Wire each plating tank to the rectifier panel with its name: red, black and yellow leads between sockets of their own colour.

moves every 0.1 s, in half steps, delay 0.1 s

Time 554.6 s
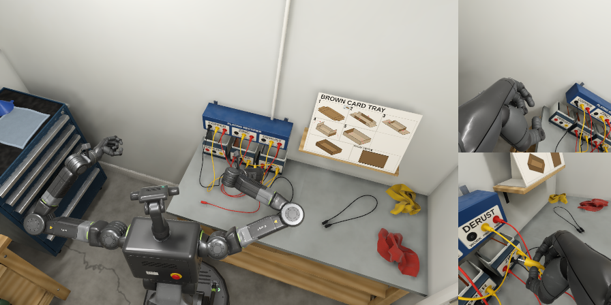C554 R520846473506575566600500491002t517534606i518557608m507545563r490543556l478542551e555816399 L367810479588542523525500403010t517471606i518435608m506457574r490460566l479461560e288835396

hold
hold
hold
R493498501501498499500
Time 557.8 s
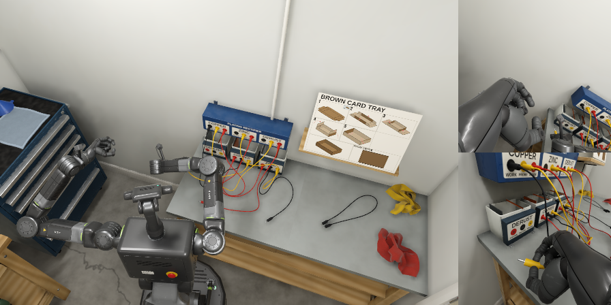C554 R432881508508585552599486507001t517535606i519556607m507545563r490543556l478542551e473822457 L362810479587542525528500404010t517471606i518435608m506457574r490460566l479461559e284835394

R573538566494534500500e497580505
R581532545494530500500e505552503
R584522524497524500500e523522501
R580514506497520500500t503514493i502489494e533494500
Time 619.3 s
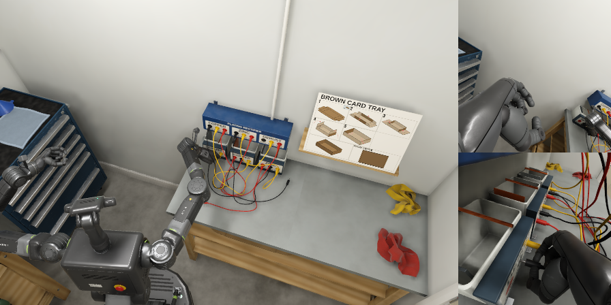C554 R467892525515590540594500465001t516535606i518556608m506545563r490543556l478542551e457841439 L310810465587542525528500404010t517471606i518435608m506457574r490460566l479461560e232835381

R500498500t504520488i505481487
R500496500t504523485i505479484
R500494503i505478484
R501494504t504523485
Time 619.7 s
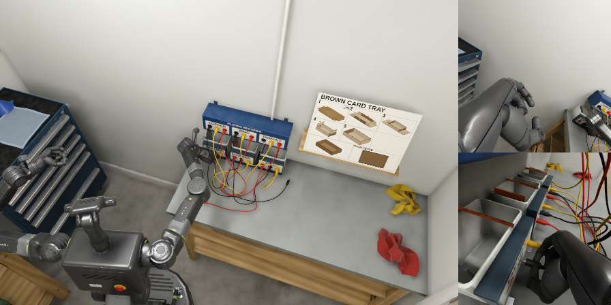C554 R467892525515590540594500465000t517535606i519556608m506545563r490543556l478542551e457841439 L310810465587542525528500404010t517471606i518435608m506457574r490460566l479461560e232835381

R502494509
R505496512
R505496514
R505496517
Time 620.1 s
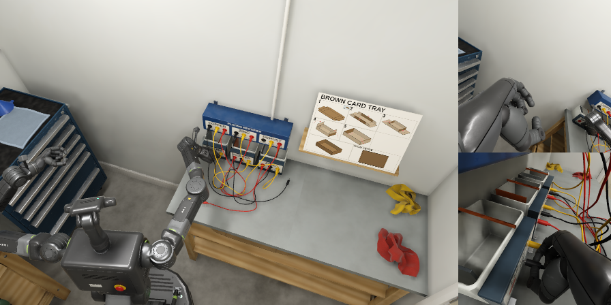C554 R467892526515591540594500465000t516536606i519556608m506545563r490543556l478542551e455841440 L310810465587542525528500404010t517471606i518435608m506457574r490460566l479461560e232835381

R507496520
R507498523
R507498520
R508496517
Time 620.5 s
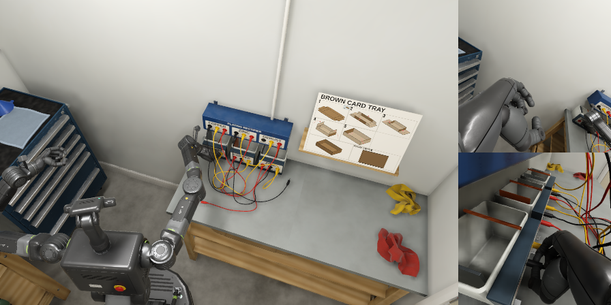C554 R468892528515591539593500464000t514536605i518557608m506545563r490543556l478542551e451842441 L310810465587542525528500404010t517471606i518435608m506457574r490460566l479461560e232835381

R508496517
hold
hold
hold
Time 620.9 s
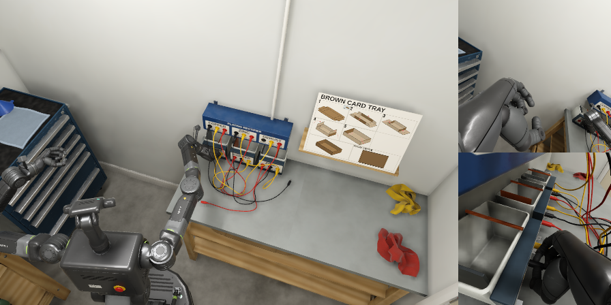C554 R468892529515591540593500464000t512537605i518557608m506545563r490543556l478542551e449842442 L310809464587542525528500404010t517471606i518435608m506457574r490460566l479461560e232835381

hold
hold
hold
hold
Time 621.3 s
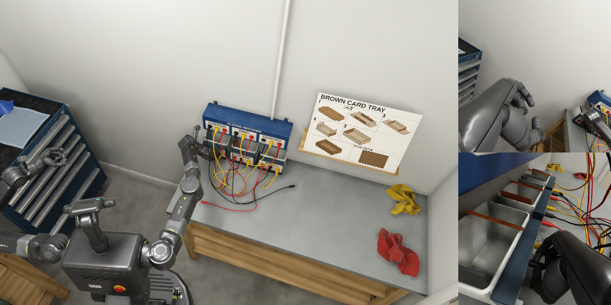C554 R468892529516590540593500464000t512537605i518557608m506545563r490543556l478542551e449842442 L310809464587542525528500404010t517471606i518435608m506457574r490460566l479461560e232835381

R505498509
R504498504
R501498499
R500498497
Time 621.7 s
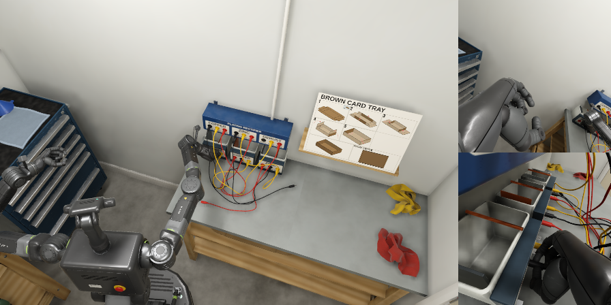C554 R468892529516590540593500464000t512537605i518557608m506545563r490543556l478542551e450842442 L310809465587542525528500404010t517471606i518435608m506457574r490460566l479461560e232835381

hold
hold
R500496500
hold
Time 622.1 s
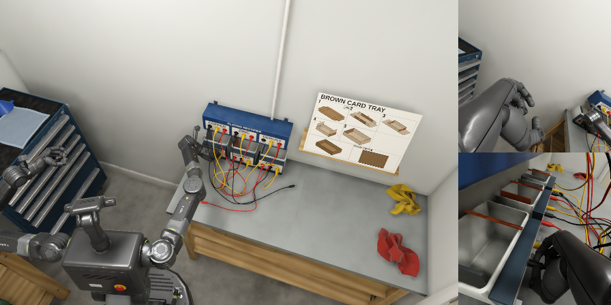C554 R468892528515590540594500465000t513536605i519557608m506545563r490543556l478542551e452842441 L310810465587542525528500404010t517471606i518435608m506457574r490460566l479461560e232835381

hold
Rt503512494i502487493
Rt499500500i500499500
Rt500499500i499500500
R501498501t500498500i498501499
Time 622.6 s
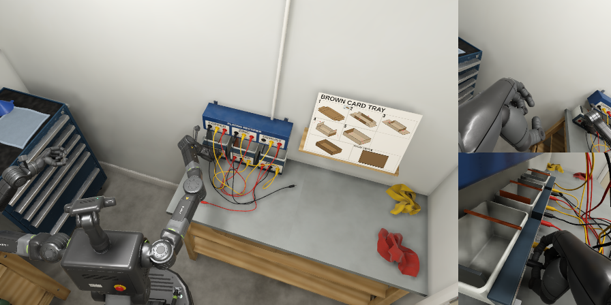C554 R468892528515590540594500465001t513535606i520558609m506545563r490543556l478542551e452842441 L310810465587542525528500404010t517471606i518435608m506457574r490460566l479461560e232835381

Rt500498500i499501499
Rt501497500i500502499
Rt502493502i499507499m500499504r500498504l501498502
Rt503495500i499507499m500498507r500499503l500499502
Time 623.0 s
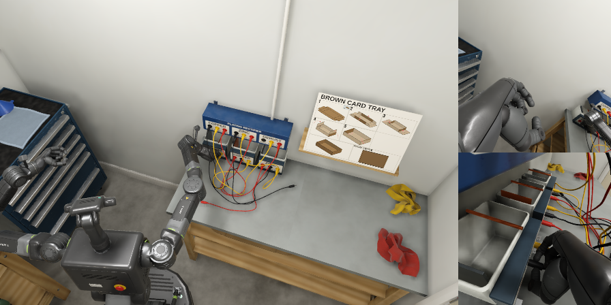C554 R468892529515590540594500465005t513533606i518560608m506545563r490543556l478542551e452842441 L310810465587542525528500404010t517471606i518435608m506457574r490460566l479461560e232835381

Rt503498500i499507499m500499508r500498507l501498505
Ri499505500m500500507r500500504l500499503
R505494493i499504501m500500505r500499503l501498504
R503486489r500500502l501499503
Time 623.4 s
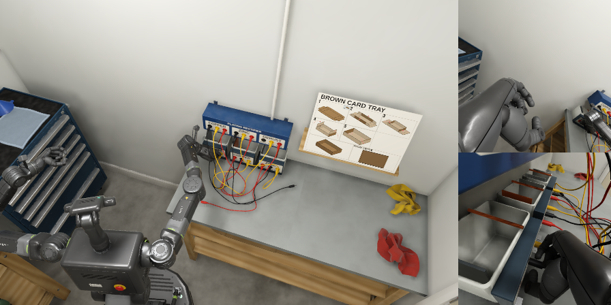C554 R467892529515590540594500465010t517529606i518565606m506544572r490541562l478540556e452842441 L310810465587542525528500404010t517471606i518435608m506457574r490460566l479461560e232835381

R498474483r500500502
R484464479501496501500t501500500i499502501r500500502e529474490
R460460477503488500500i500498500r500500502l500500501e532468488
R433460477504482499500i500497500l500500501
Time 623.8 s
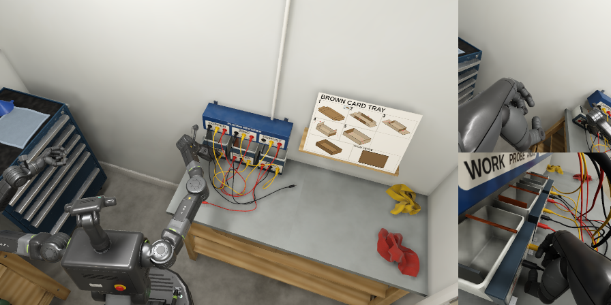C554 R465887526514590541594500466011t517529606i517568608m506543574r490541564l479539558e456839440 L310810465587542525528500404010t517471606i518435608m506457574r490460566l479461560e232835381

R416462473504476499500r500499501
R410460465506470500500i500498500r500499501
R418452453507466499500
R428444435510460499500e554466468
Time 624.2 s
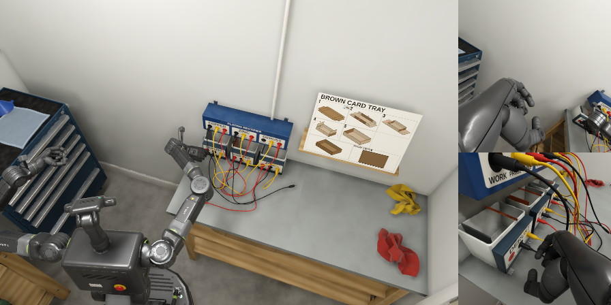C554 R449879520508588546599500483010t518529606i517565608m506543574r490540566l479539559e461834437 L310810465587542525528500404010t517471606i518435608m506457574r490460566l479461560e232835381

R441438419511456501500e569466454
R450434405510454502500e574464445
R457432401510452502500e576472438
R460432399510452502500e569472436
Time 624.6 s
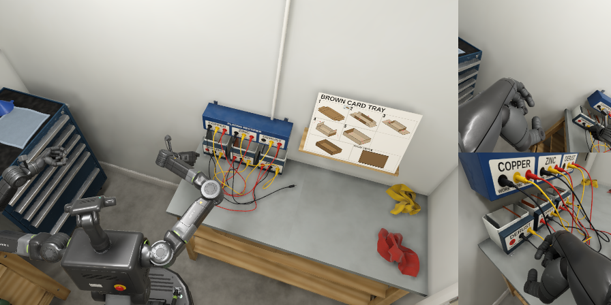C554 R437867505494585553599500512010t518529606i518565608m506543574r490540566l479539559e473828429 L310810465587542525527500404010t517471606i518435608m506457574r490460566l479461560e232835381

R463436402510452505500
R467440412508458503500
R474452429507466505500
R480464448505474503500
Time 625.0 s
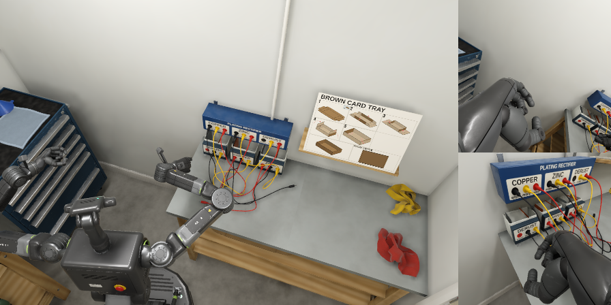C554 R429855487477581554591499541010t518529606i518565608m506543574r490540566l479539559e485824417 L310810465587542525528500404010t517471606i518435608m506457574r490460566l479461560e232835381

R489478470503484503500
hold
hold
hold
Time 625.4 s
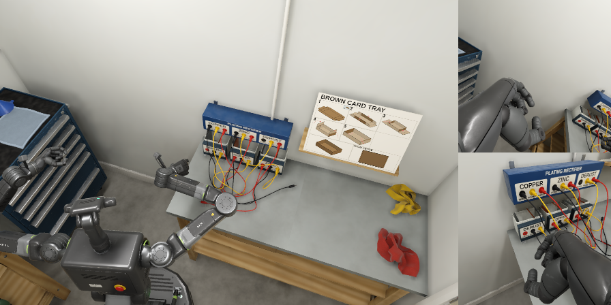C554 R426852482470579553587500549010t518529606i518565608m506543574r490540566l479539559e489823412 L310810465587542525528500404010t517471606i518435608m506457574r490460566l479461560e232835381

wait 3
R503498497
R504498496
hold
hold
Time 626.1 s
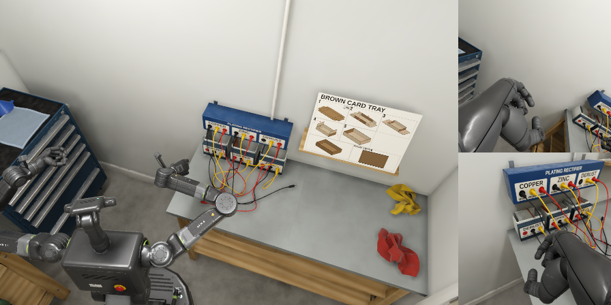C554 R426852482470579553587500549010t518529606i518565608m506543574r490540566l479539559e489823412 L310810465587542525528500404010t517471606i518435608m506457574r490460566l479461560e232835381

hold
R503486495501496501500
R506470489504494502500
R511446482507488505500e522488462
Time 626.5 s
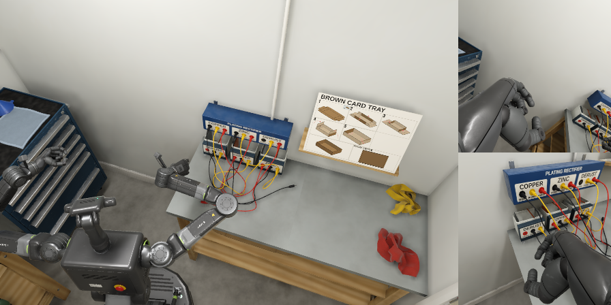C554 R427850481469579553586500550010t518529606i518565608m506543574r490540566l479539559e490823411 L310810465587542525528500404010t517471606i518435608m506457574r490460566l479461560e232835381

R517426477511484506500e533486447
R521400470514476509500
R525384462516472512500
R529376455518466517500
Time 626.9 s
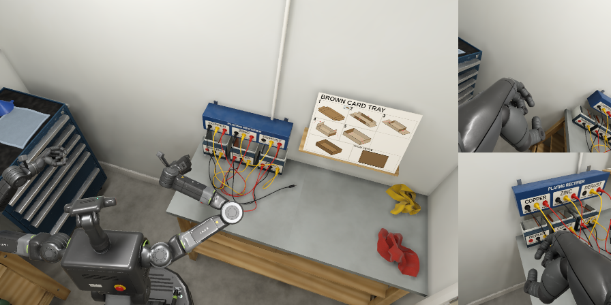C554 R429835477459573554579500561010t518529606i518565608m506543574r490540566l479539559e495821402 L310810465587542525528500404010t517471606i518435608m506457574r490460566l479461560e232835381

R534380451519462521500
R540402446520458525500
R540432443521456527500
R537464445518458526500
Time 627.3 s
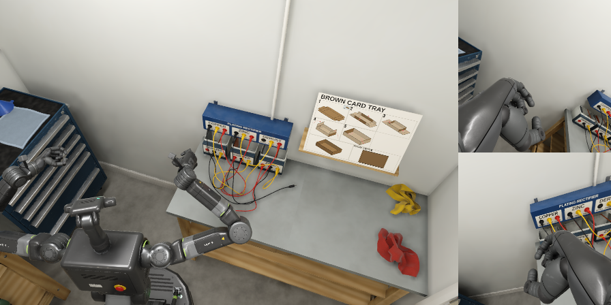C554 R435813467436559549561501579010t518529606i518565608m506543574r490540566l479539559e503825385 L310810465587542525528500404010t517471606i518435608m506457574r490460566l479461560e232835381

R532484452516462524500
R523498466510472518500
R515498478506482513500
hold
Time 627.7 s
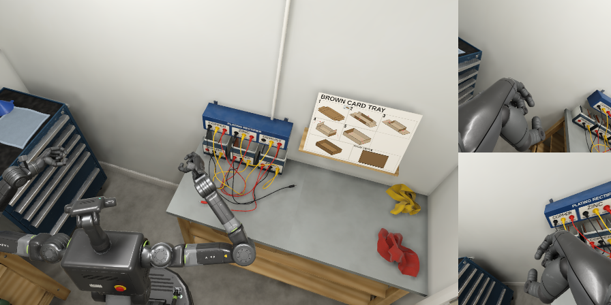C554 R440810458419545538542500591010t518529606i518565608m506543574r490540566l479539559e507834367 L311809465587542525528500404010t517471606i518435608m506457574r490460566l479461560e232835381

hold
R499500501500500500500
R500500500
hold
B500499499
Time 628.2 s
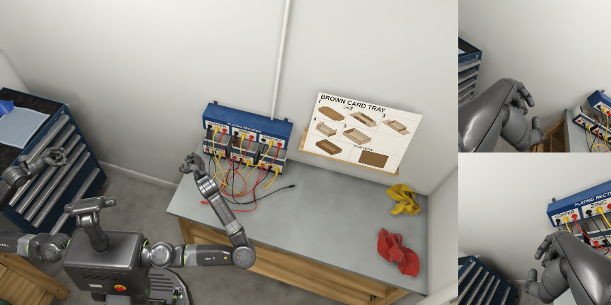C554 R440809457417543536540500592010t518529606i518565608m506543574r490540566l479539559e507835364 L310810465587542525528500404010t517471606i518435608m506457574r490460566l479461560e232835381

B500494498
R501500501 B501488495
B502481492
B502475489
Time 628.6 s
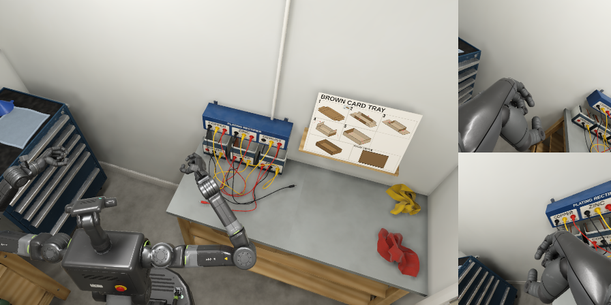C554 R442809456418543537541500591010t518529606i518565608m506543574r490540566l479539559e509835363 L312810465587542524527500404010t517471606i518435608m506457574r490460566l479461560e235835381

B503469486
B503463484
B503458481
B503453479
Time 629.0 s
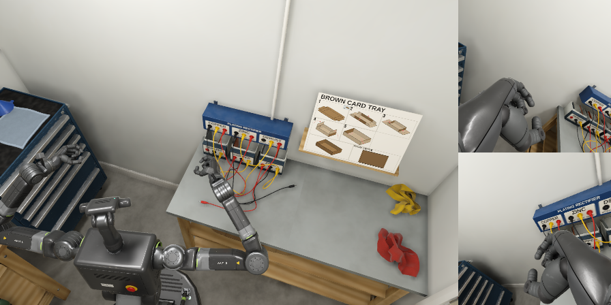C554 R459809454419543540544500590010t518529606i518565608m506543574r490540566l479539559e522835357 L330810468588542521523500403010t517471606i518435608m506457574r490460566l479461560e248835387

B504448477
B504444476
B504440473
B504437472
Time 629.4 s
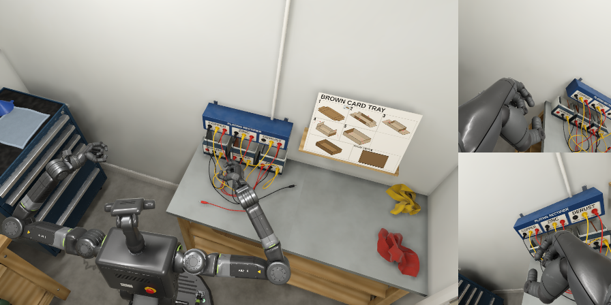C554 R487809447422543545550500587010t518529606i518565608m506543574r490540566l479539559e543835347 L359810470589542515517500401010t517471606i518435608m506457574r490460566l479461560e273835395

B504433470
B504431470
B504429469
B505428468
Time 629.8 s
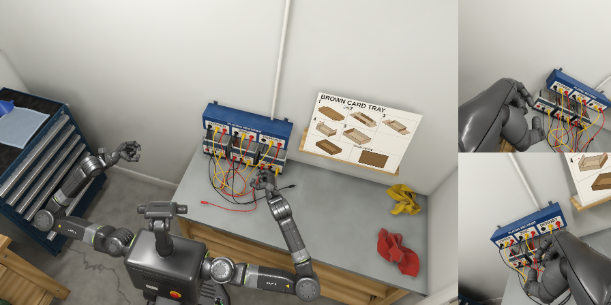C554 R522810436426543552557500582010t518529606i518565608m506543574r490540566l479539559e570835332 L397810470590542507508500400010t517471606i518435608m506457574r490460566l479461560e304835402

B505428468
B504428468
B504428468
B504429468
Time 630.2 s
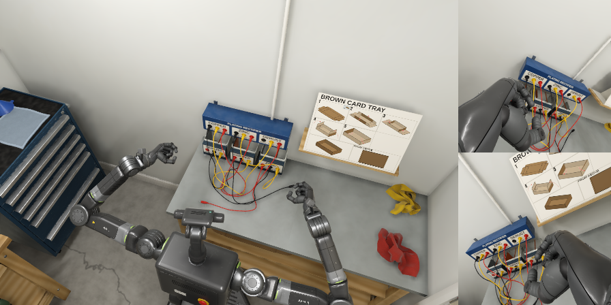C554 R561810421431543558565500576010t518529606i518565608m506543574r490540566l479539559e598835312 L439810466591542499499500400010t517471606i518435608m506457574r490460566l479461560e340835408

B505430469
B505433470
B504436472
B504440473
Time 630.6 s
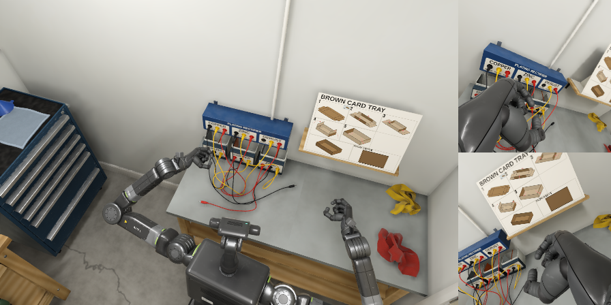C554 R596810402437543565571500570010t518529606i518565608m506543574r490540566l479539559e622835291 L479809458590542490489500401010t517471606i518435608m506457574r490460566l479461560e374835410

B504442475
B503448477
B503452479
B503458481
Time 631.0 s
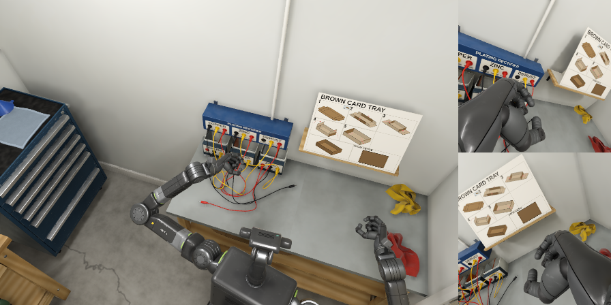C554 R623810385442543569577500564010t518529606i518565608m506543574r490540566l479539559e641835272 L511810450589542484482500402010t517471606i518435608m506457574r490460566l479461560e403835409

B503462483
B503469486
B502475489
B502481492
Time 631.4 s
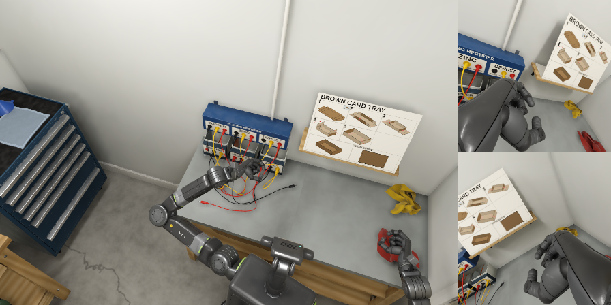C554 R641810372445543572580500560010t518529606i518565608m506543574r490540566l479539559e653835258 L532809442588542479477500403010t517471606i518435608m506457574r490460566l479461560e422835407

B501487494
B501493497
hold
hold
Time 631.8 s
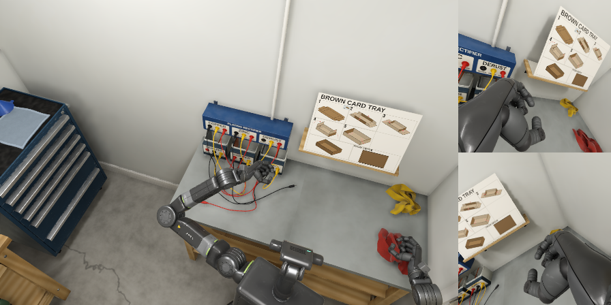C554 R647810367447543573581500559010t518529606i518565608m506543574r490540566l479539559e657835253 L539809439588542478475500403010t517471606i518435608m506457574r490460566l479461560e429835406

hold
hold
hold
L507508505500498503500
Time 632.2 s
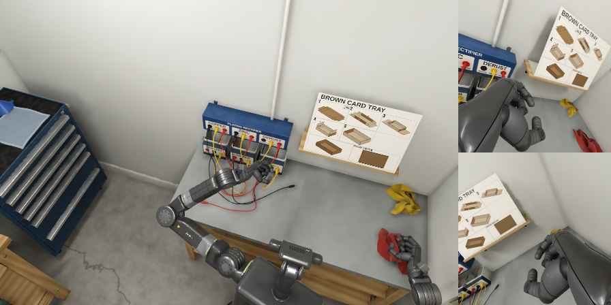C554 R646809367447543573581500559010t518529606i518565608m506543574r490540566l479539559e657835253 L539810440588542478475500403010t517471606i518435608m506457574r490460566l479461560e429835406

L515520508501494507500
L529538509503486516500
L545552505506478527500
L561564502505472539500
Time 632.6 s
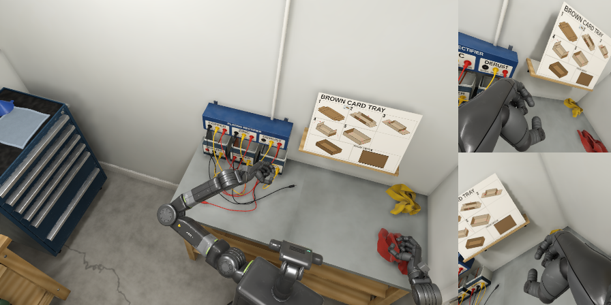C554 R646809367447543573581500559010t518529606i518565608m506543574r490540566l479539559e657835253 L541813441587547482479499402010t517471606i518435608m506457574r490460566l479461560e430833408

L572572500505466544500
L579582504502462547500e604398565
L580592514499462547500e628396562
L576602531496466541500e634420557
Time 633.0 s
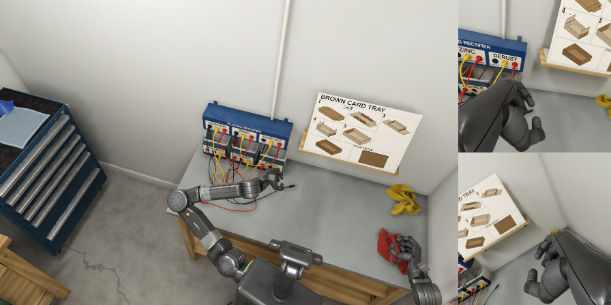C554 R647809367447543573581500559010t518529606i518565608m506543574r490540566l479539559e657835253 L554828442572569500501499400010t517471606i518435608m506457574r490460566l479461560e444819418

L568608549497472532500e626458551
L559612566496480522500e604492544
L547608576498488515500e582516537
L537606583498494507500e563534532
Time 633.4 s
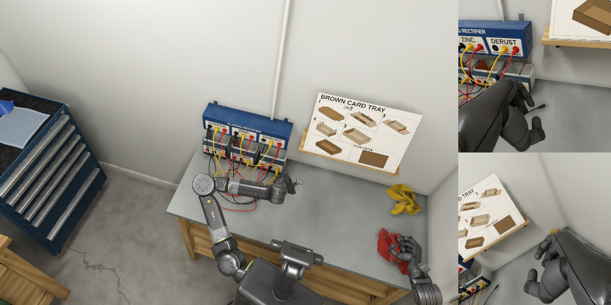C554 R647810367447543573581500559010t518529606i518565608m506543574r490540566l479539559e657835253 L567850451553584511520500402010t517471606i518435608m506457574r490460566l479461560e468808428

L531604585500496503500e547540528
L527606584
L524604575500498500500
L515600556
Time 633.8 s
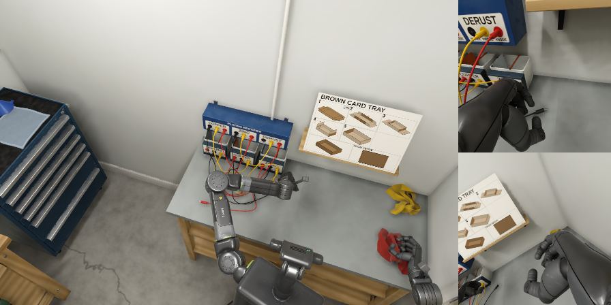C554 R647810367447543573581500559010t518529606i518565608m506543574r490540566l479539559e657835253 L574871467549586512523500403010t517471606i518435608m506457574r490460566l479461560e479815434

L509588535e526544514
L502566514500500500500e518528508
L498540504
L497518500
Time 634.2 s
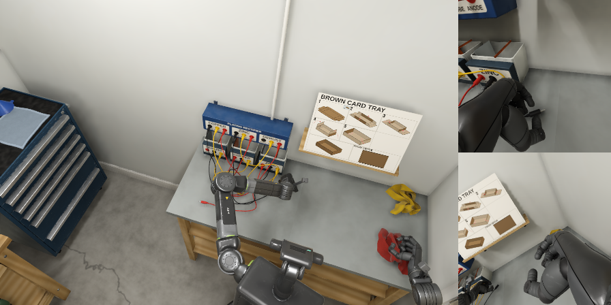C554 R647810367447543573581500559010t518529606i518565608m506543574r490540566l479539559e657835253 L577889475548587512524500403010t517471606i518435608m506457574r490460566l479461560e485824437

hold
hold
hold
hold
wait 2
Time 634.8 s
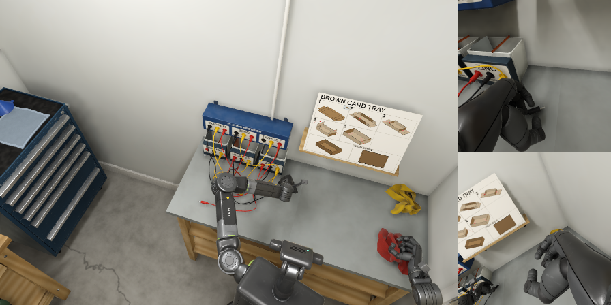C554 R647810367447543573581500559010t518529606i518565608m506543574r490540566l479539559e657835253 L577891475548587512524500403010t517471606i518435608m506457574r490460566l479461560e485825437

L495496497
L493494498
hold
hold
L499498499
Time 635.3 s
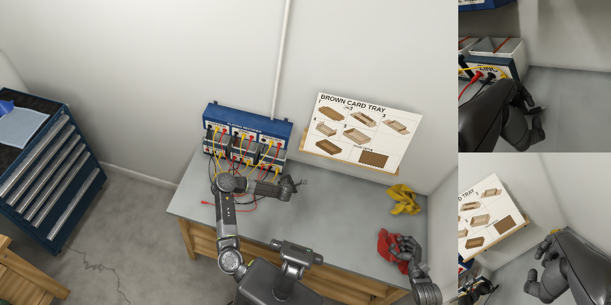C554 R647810367447543573581500559010t518529606i518565608m506543574r490540566l479539559e657835253 L577891475548587512524500403010t517471606i518435608m506457574r490460566l479461560e485825437

hold
L499502501
L495510507
L494520514
L492532524
L493538528500500497500
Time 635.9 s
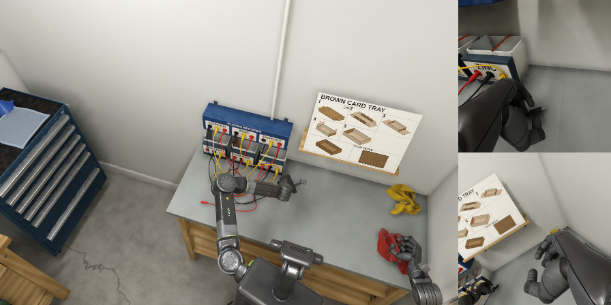C554 R647810367447543573581500559010t518529606i518565608m506543574r490540566l479539559e657835253 L576893477548587512524500403010t517471606i518435608m506457574r490460566l479461560e485826437

L492538524
L494532514e508516503
L497524505500498500500
L499520501
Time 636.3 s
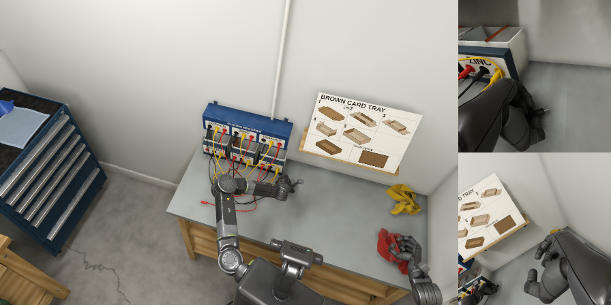C554 R647810367447543573581500559010t518529606i518565608m506543574r490540566l479539559e657835253 L575901481549586512524500403010t517471606i518435608m506457574r490460566l479461560e485831438

L499516499
L499512499
L499506499
hold
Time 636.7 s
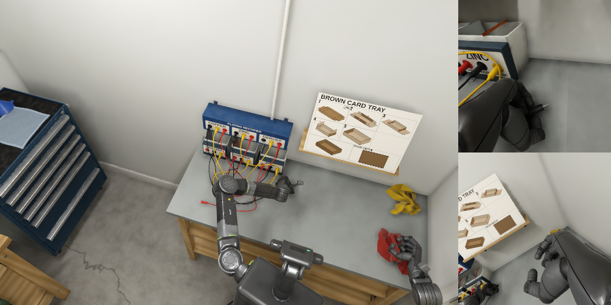C554 R647810367447543573581500559010t518529606i518565608m506543574r490540566l479539559e657835253 L575903481549586513525500403010t517470606i518435607m506457574r490460566l479461560e486832438

hold
Lt500499501
Lt500495501i500505501
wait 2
Li501505500
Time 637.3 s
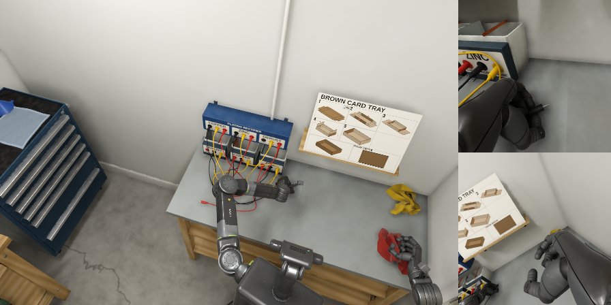C554 R647810367447543573581500559010t518529606i518565608m506543574r490540566l479539559e657836253 L575903481549586513525500403005t518467607i518438608m506457574r490460566l479461560e486832438

Li501505500
Li500503500
Lt499498498i500504498m500500499r500500499
Lt500493496i501508496m500500497r500500497l500500498
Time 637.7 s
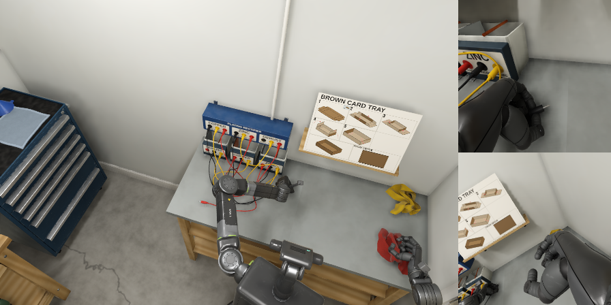C554 R647810367447543573581500559010t518529606i518565608m506543574r490540566l479539559e657836253 L575903481549586513525500403002t518466607i519441608m506457574r490460566l479461560e486832438

Lt501489494i502512494
Lm500500497r500500497l501500497
L497498497m500500497r500500497
L497490497m500500497l501499497
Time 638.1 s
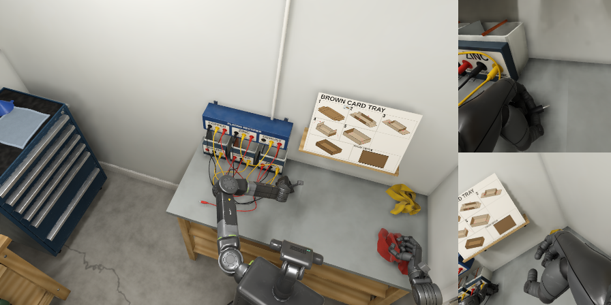C554 R647810367447543573581500559010t518529606i518565608m506543574r490540566l479539559e657836253 L575904481549586513525500403000t518465605i519443607m506457571r491460563l479461557e487832438

L497480497m500500497r500500497
L497468497500502500500t501492496i502509495m500500497l500500498
L493456490501500499500t500496498i501505497m500500497r499500497l500500498e488474495
L487448479502496496500m500500497l500500498
